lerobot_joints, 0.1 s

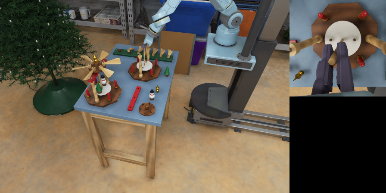R joints -28 41 25 90 -70 47 -113, 559 402 953, 50 6 -87, 12 -99 0, 6. Torso joints 489. Base. Camera 261 1422 1580, 20 -68 -71, -96 -27 -2
{"j1.pos": -28.2, "j2.pos": 41.1, "j3.pos": 24.9, "j4.pos": 90.1, "j5.pos": -70.4, "j6.pos": 47.3, "j7.pos": -112.8, "grip.pos": 9, "t1.pos": 489.3, "forward.pos": 0.0, "left.pos": 0.0, "turn_left.pos": 0.0}

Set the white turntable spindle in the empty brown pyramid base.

{"j1.pos": -28.4, "j2.pos": 41.4, "j3.pos": 24.6, "j4.pos": 90.3, "j5.pos": -70.8, "j6.pos": 46.6, "j7.pos": -112.0, "grip.pos": 0, "t1.pos": 489.3, "forward.pos": -0.1, "left.pos": 0.0, "turn_left.pos": 0.0}
